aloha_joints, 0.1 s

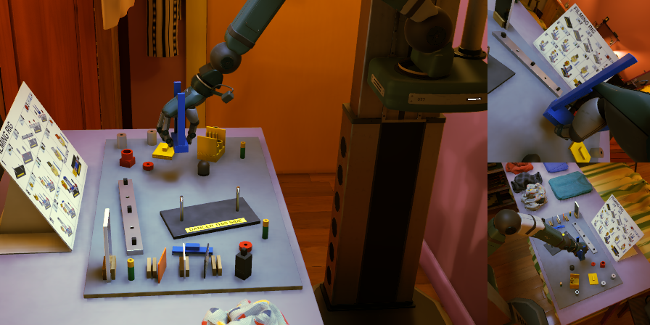R joints 88 46 100 -4 -5, 91 -610 123, -5 -1 -100, 10 -99 0, 29, tips 16 24 124, 24 68 126, 6 68 125. Torso joints 715. Base. Camera 1674 -648 885, -88 11 -46, 11 99 4
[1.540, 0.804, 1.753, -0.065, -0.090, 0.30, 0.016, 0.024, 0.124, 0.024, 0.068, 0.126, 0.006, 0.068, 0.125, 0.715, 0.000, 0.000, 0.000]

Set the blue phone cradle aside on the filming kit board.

[1.536, 0.808, 1.732, -0.046, -0.096, 0.14, 0.017, 0.043, 0.119, 0.023, 0.058, 0.123, 0.006, 0.058, 0.121, 0.715, 0.000, 0.000, 0.000]
